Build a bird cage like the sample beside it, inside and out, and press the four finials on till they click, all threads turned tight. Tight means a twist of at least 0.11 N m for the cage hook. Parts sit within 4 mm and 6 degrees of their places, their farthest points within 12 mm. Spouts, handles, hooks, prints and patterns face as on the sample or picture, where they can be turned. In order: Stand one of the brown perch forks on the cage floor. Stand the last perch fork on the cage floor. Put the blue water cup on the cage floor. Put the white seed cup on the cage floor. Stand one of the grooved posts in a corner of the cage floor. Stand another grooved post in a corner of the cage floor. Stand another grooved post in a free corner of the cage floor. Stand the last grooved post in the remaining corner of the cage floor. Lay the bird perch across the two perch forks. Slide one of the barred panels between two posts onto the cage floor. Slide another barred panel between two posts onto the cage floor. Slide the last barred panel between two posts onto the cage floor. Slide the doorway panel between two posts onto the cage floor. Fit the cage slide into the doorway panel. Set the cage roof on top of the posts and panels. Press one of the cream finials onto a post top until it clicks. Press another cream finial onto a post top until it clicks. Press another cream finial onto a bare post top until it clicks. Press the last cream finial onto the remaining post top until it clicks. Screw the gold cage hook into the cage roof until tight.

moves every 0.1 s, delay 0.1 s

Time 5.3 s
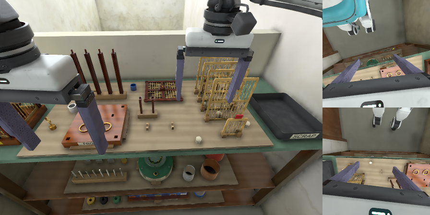C540 R533562338500600500400500507128e590506290 L458560297500600500400500506128e387504275 E504540

hold
E490499
E465496
E434492
E410489
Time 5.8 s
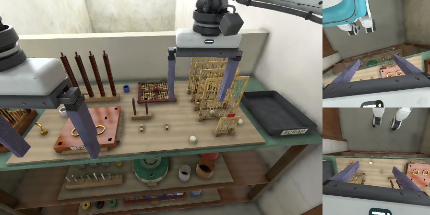C539 R524562340500600500400500498128e584506297 L453560293500600500400500498128e384505265 E499540

E405489
E422491
hold
hold
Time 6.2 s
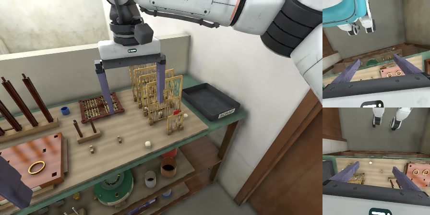C537 R483563339500600500408500461128e555507321 L435561269500600500408500461128e381505218 E478537

hold
hold
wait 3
R500499500 L500499500
R500494500e500494500 L500494500e500494500
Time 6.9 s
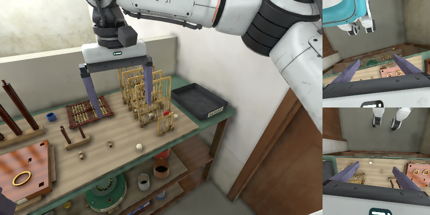C537 R478563338500600500409500458128e551507324 L433561266500600500410500457128e381505213 E475537

R500487500e500486500 L500487500e500486500
R500484500e500483500 L500484500e500483500
R500488500e500488500 L500488500e500488500
hold
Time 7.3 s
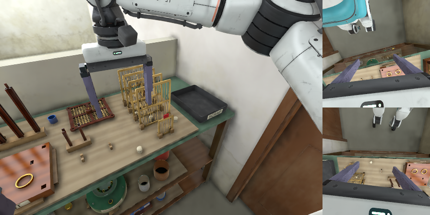C537 R478563338500600500409500458128e551506323 L433561266500600500410500457128e381504213 E475537

hold
hold
hold
L494495502
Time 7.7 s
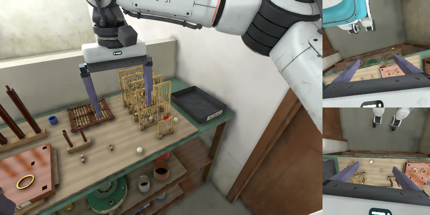C537 R478563338500600500409500458128e551507323 L433561266500600500410500457128e381505213 E475537

L487489505
L481484509502498501500
L476481511504497503500
L470478511507495505500
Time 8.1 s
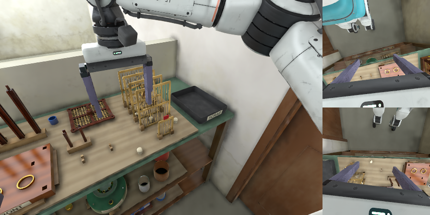C537 R478563338500600500409500458128e551507323 L428557268500600501410500456128e381506211 E475537

L465477510510492507500
L461477503511491508500
L458478496511491509500
L458481488511491509500e496510467
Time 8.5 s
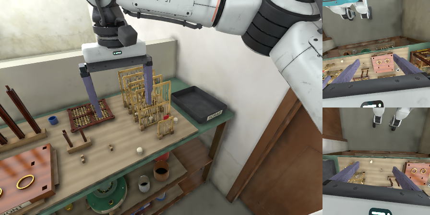C537 R478563338500600500409500458128e551507323 L413547272490599514415499447128e380507204 E475537

L461486480511491508500
L467491474511492508500
L473494472510493508500
L479497475507494506500
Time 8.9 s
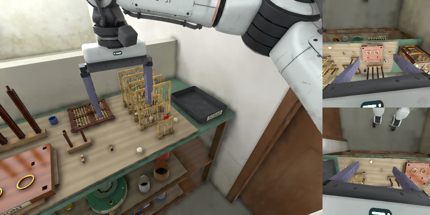C537 R478563338500600500409500458128e551507324 L395540264475593528423499436128e378514188 E475537

L485498479505495504500
L490499486504496503500
L494500491502497503500
L497500495
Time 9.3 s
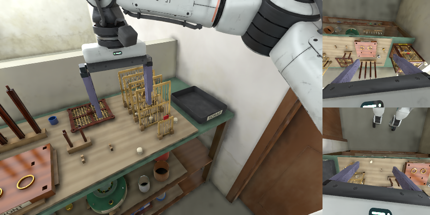C537 R478563338500600500409500458128e551507324 L388539254466587535429500430128e378524179 E475537

L499500499500500500500
hold
hold
L500500500 B500500501
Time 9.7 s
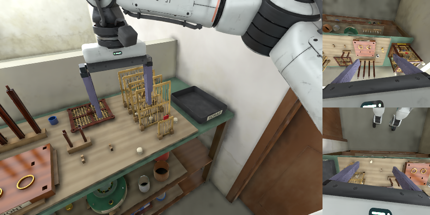C537 R478563338500600500409500458128e551507324 L387539253465587535429500429128e379525178 E475537

B500500511
B500500528
R499500499 L499500499 B500500544
L499500498 B500500549
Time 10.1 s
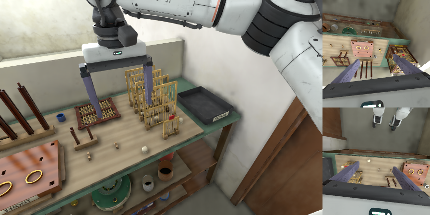C537 R478563338500600500409500458128e553507323 L387539253465587535429500429128e378524180 E475537

R499500499 B500500544
B500500529
L501500501 B502500511
R502500501 L501500502 B510500500
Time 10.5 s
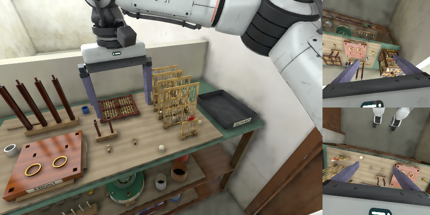C537 R478563338500600500409500457128e551507323 L387539253465587535429500429128e379525178 E475537

B522500498
B536500499
B547500500
B555500500
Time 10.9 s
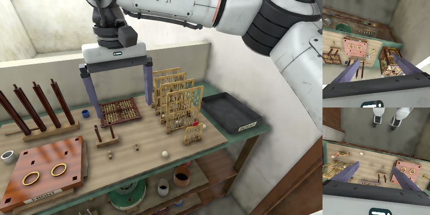C536 R478563338500600500409500457128e552507321 L387539253465587535429500429128e380525175 E475537

B559500500
B559500500
B556500500
B549500500
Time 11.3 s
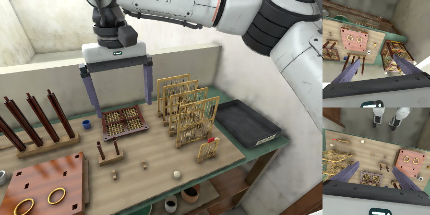C537 R478563338500600500409500458128e553507320 L387539253465587535429500429128e380524174 E475537

B539500500
B527500500
B513500500
B503500504
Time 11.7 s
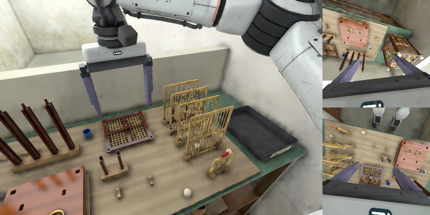C537 R478563338500600500409500458128e552507322 L387539253465587535429500429128e379524176 E475537

B499500514
B499500528
R498500501 B499500541
L499501499 B500500553
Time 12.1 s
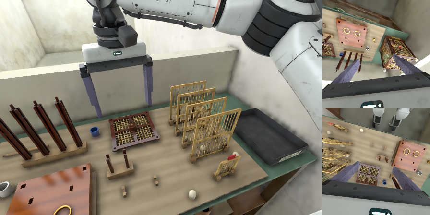C537 R478563338500600500409500458128e553507323 L387539253465587535429500429128e378524180 E475537

R499500499 L499500498 B501500561
B501500567
L500500500500499500500 B500500571
B500500572
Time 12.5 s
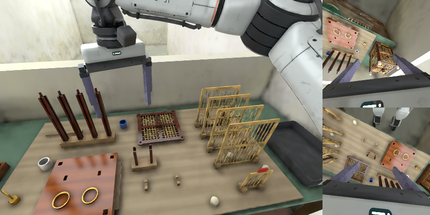C537 R478563338500600500409500457128e554507322 L387539253465587535429500429128e378525181 E475537

B500500569
B500500564
B500500557
B500500547
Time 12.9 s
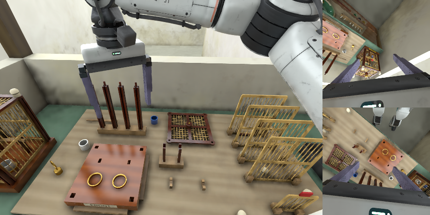C537 R478563338500600500409500458128e553507323 L387539253464587535430500429128e378525180 E475537

B500500535
L500500501 B500500522
R501500500
R502500501 L501500502
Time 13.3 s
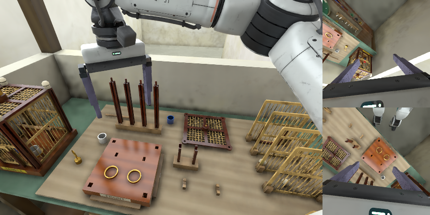C537 R478563338500600500409500457128e551507323 L387539253464587535430500429128e379525178 E475537

hold
R500500500
hold
hold
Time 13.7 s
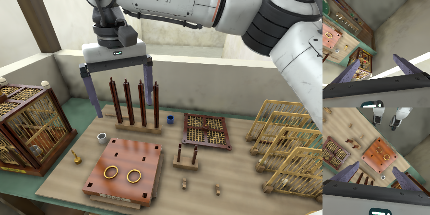C537 R478563338500600500409500458128e551507324 L387539253464587535430500429128e379524178 E475537

hold
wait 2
R499500499499501501500
R496501496498502502500
R494502494497504503500
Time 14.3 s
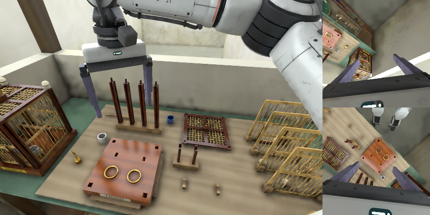C537 R478563338499600499409499459128e551507324 L387539253464587535430500429128e379524178 E475537

R492503492496506504500
R489503489495507506500e504501501
R487503486493509507500e505500501
R485502484491511507500e505504502
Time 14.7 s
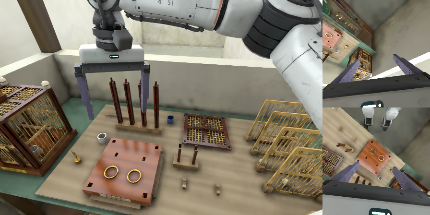C537 R473564333491599493406489468128e552508324 L387539253464587535430500429128e379524178 E475537

R483501482489513508500e505504502
R480499480487515509500e507504502
R479496478485517509500e508506503
R478493476483518509500e509507503
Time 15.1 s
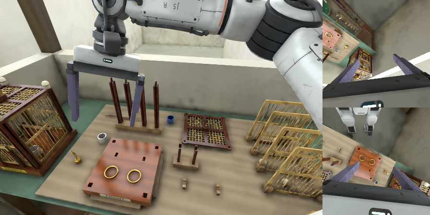C537 R465564325476595478404474492128e554509325 L387539253464587535430500429128e379524178 E475537

R476490476480520509500e509507503
R475487476477522508500e510508503
R475483477474524507500e511508503
R476478478471525506500e511509503
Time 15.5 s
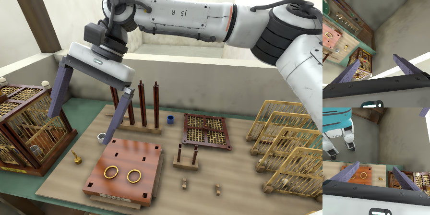C537 R455559314455580461412466533128e558512326 L387539253464587535430500429128e379524178 E475537

R476474483468526505500e511510503
R476470487465527504500e512508502
R478467492462527502500
R480465499458527501500
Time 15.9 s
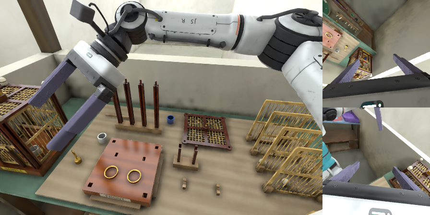C537 R444547307432554450437491577128e563515327 L387539253464587535430500429128e379524178 E475537

R482464507455527500500
R485466515452527498500
R488469522449526497500
R491473528447524496500
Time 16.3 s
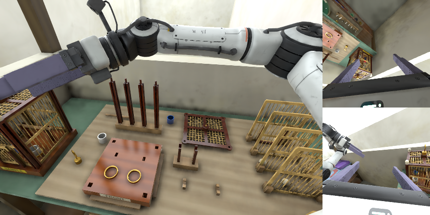C537 R436531311412521457474553581128e569520328 L387539253464587535430500429128e379524178 E475537

R494479532446523496500
R496486531445521496500
R497493528445518495500
R496498524446515495500
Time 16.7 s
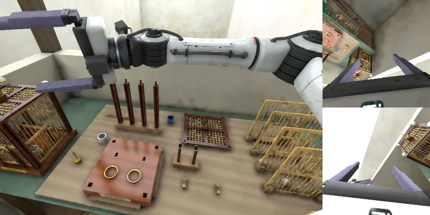C537 R434523325402501481498599517128e574524328 L387539253464587535430500429128e378524178 E475537

R496502520447513495500
R496507515447512496500
R496510512447511496500
R498513511447511496500e497496500
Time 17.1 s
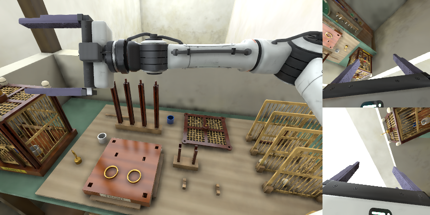C537 R432525333400501501501578438128e575524328 L387539253464587535430500429128e379524178 E475537

R500514511446513496500e497492499
R501514511445514497500e497493499
R503513510444515498500e497492499
R505509508444516498500e498489498
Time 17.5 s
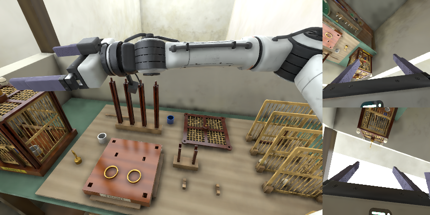C537 R432531338402514515486505401128e573522328 L387539253464587535430500429128e379524178 E475537

R506506505446516498500e498486497
R507505500450516498500e498484496
R508506495452516498500e499485496
R510508492454516497500e500487496
